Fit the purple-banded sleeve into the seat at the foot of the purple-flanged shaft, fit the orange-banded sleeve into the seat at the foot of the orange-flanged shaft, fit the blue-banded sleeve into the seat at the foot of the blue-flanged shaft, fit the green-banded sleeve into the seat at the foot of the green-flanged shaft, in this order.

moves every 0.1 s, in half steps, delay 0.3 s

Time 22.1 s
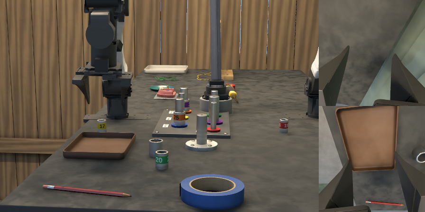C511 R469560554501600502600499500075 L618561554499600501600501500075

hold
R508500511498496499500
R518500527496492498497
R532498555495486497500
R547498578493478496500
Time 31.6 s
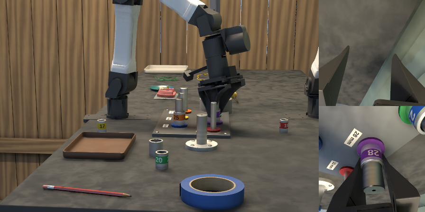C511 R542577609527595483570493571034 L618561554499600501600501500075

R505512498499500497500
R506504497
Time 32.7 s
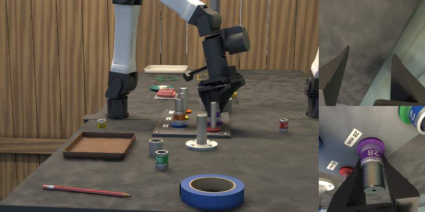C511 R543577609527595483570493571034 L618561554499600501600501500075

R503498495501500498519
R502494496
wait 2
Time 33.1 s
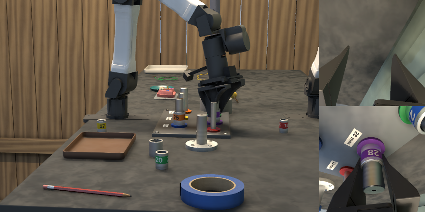C511 R542577609527595483570492571047 L618561554499600501600501500075

hold
hold
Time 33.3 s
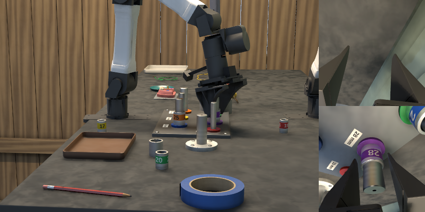C511 R542577609527595484570493571053 L618561554499600501600501500075

R505472496
R505446496
R502412496
R492390498
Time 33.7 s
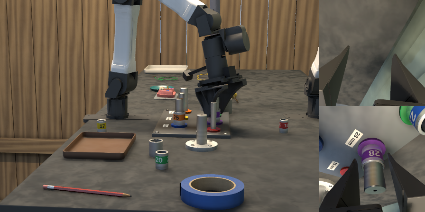C511 R542576609527595484570492571053 L618561554499600501600501500075

R459398488499500502500
R420424477498500504497
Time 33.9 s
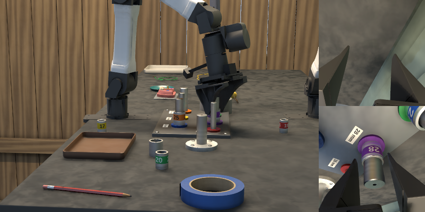C511 R543572608527595484570492571053 L618561554499600501600501500075

R388460465
R380488458499500502500
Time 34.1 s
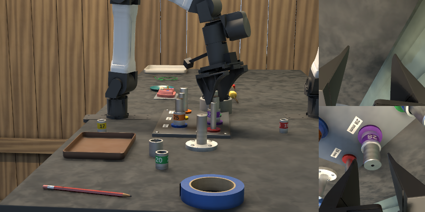C511 R542563608527595483570492571053 L618561554499600501600501500075

R402530463497500501500
R432568474
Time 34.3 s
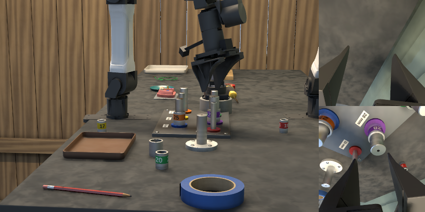C511 R532556605526595483570494571050 L618561554499600501600501500075

R464596486
R485606494
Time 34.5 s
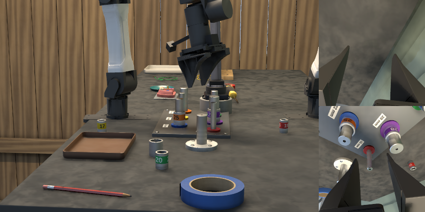C511 R524556602526595482570494571050 L618561554499600501600501500075

R496588500
R499568502
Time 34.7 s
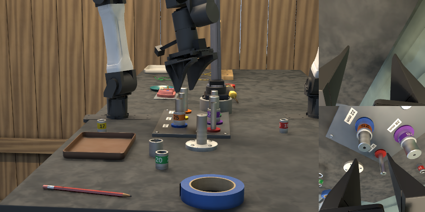C511 R519563600525595482571495571050 L618561554499600501600501500075

R499540502
hold
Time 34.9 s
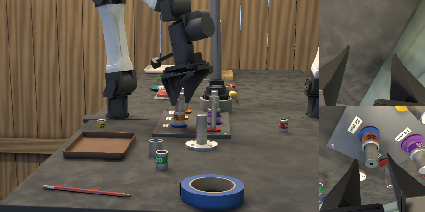C511 R518571599525595481571495571050 L618561554499600501600501500075

hold
hold
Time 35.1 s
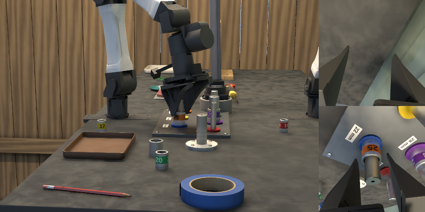C511 R518576599525595481571495571050 L618561554499600501600501500075

R499506502502498501460
R499506502502498501460
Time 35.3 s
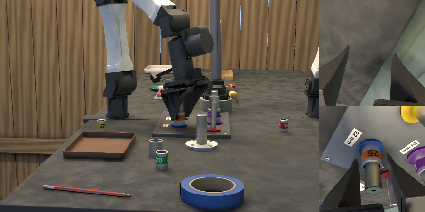C511 R518577599525595481571495571050 L618561554499600501600501500075

R499504502502498501460
R499502502502500501469
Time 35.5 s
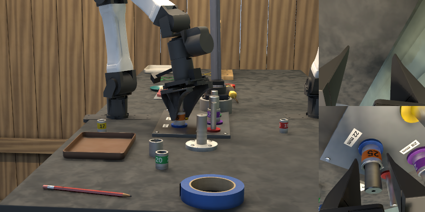C511 R518577599525595481571495571050 L618561554499600501600501500075

R499498502
R503476499501500498500
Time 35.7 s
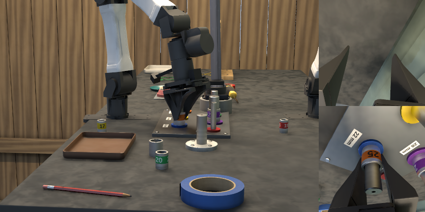C511 R518578599525595481570495571031 L618561554499600501600501500075

R505450498497500496500
R506420497
R503404495
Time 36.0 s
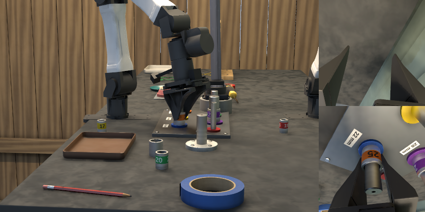C511 R518577600525595482570495571031 L618561554499600501600501500075

R501396498
R500396504
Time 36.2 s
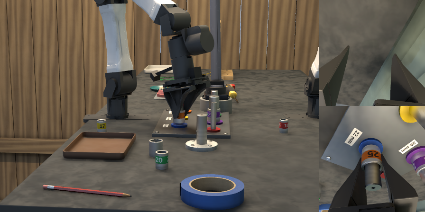C511 R518572599525595481570495571031 L618561554499600501600501500075

R501406523
R506422550
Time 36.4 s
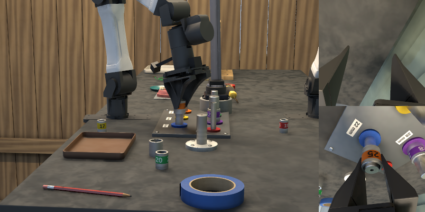C511 R518563599526595481570495571031 L618561554499600501600501500075

R509456588503500499500
R509488613504500500500
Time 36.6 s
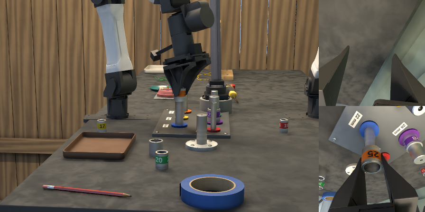C511 R518557599526595481570495571031 L618561554499600501600501500075

R513506628504500500500
R511512632504500500500
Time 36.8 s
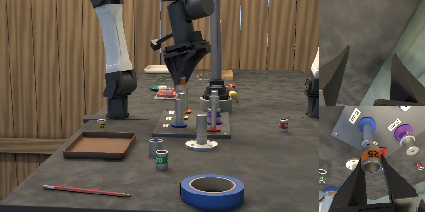C511 R519551604526595481570495571031 L618561554499600501600501500075

R511514632505500503500
R507518625
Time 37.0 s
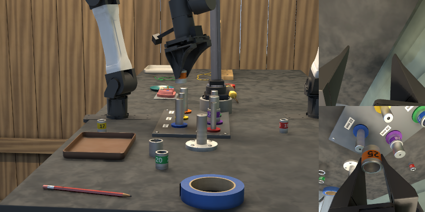C511 R520551615526595483570494571031 L618561554499600501600501500075

R507520605504500502500
R503520578
